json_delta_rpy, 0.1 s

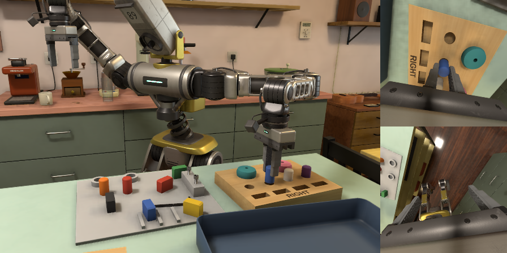R 358 -185 323, 0 0 -100, 0 -100 0, 110. L 243 511 76, 0 0 -100, -56 -83 0, 23. Base. Camera 1003 766 408, -80 -54 -27, -56 83 1

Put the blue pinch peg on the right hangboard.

{"left": {"position": {"x": -0.1, "y": 0.2, "z": -3.3}, "grip": 0.00}}
